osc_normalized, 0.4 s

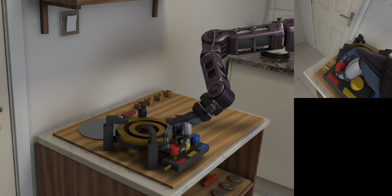R 543 -357 89, 39 8 -92, 26 -97 2, 23, tips 13 21 104, 20 57 105, 5 57 105, -9 35 47, -18 35 43. Base. Camera 1424 184 613, -75 -56 -34, -61 79 5

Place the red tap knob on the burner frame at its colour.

[-0.002, 0.004, -0.028, 0.000, 0.000, 0.000, 0.46, -0.011, -0.135, 0.041, 0.007, 0.075, 0.019, 0.002, 0.065, 0.022, 0.001, -0.007, 0.001, 0.000, 0.000, 0.000, 0.000, 0.000, 0.000]
